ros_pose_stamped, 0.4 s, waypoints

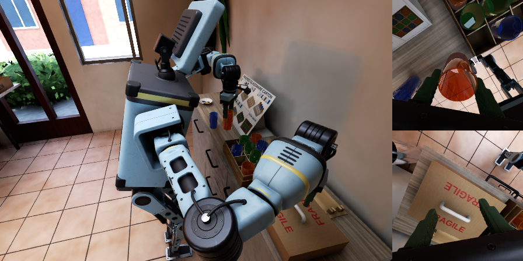R 363 -475 212, 0 0 -100, -68 74 0, 70. L 366 42 215, 0 0 -100, -72 -69 0, 55. Base. Camera 21 -759 689, 18 81 -56, 97 -23 -3
right_pose: {position: {x: 0.3625, y: -0.4751, z: 0.2117}, orientation: {x: -0.362, y: 0.932, z: 0.002, w: 0.001}}
right_gripper: {position: 0.0696}
left_pose: {position: {x: 0.3664, y: 0.0423, z: 0.2148}, orientation: {x: 0.919, y: -0.393, z: -0.001, w: 0.002}}
left_gripper: {position: 0.0551}
base: {forward: 0.0000, left: 0.0000, turn_left: 0.000}

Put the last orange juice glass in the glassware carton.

right_pose: {position: {x: 0.3625, y: -0.4750, z: 0.2118}, orientation: {x: -0.362, y: 0.932, z: 0.002, w: 0.001}}
left_pose: {position: {x: 0.3663, y: 0.0424, z: 0.2152}, orientation: {x: 0.919, y: -0.393, z: -0.001, w: 0.002}}
left_gripper: {position: 0.0474}
base: {forward: 0.0000, left: -0.0487, turn_left: 0.002}
